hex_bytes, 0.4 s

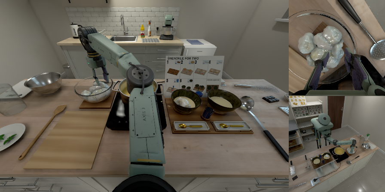R -265 346 568, 0 100 0, 70 0 72, 45. Base. Head 0 40. Camera 459, 0 64 76, 100 0 0

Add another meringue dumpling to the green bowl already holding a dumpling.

8057D09858008008009FA800800800800800
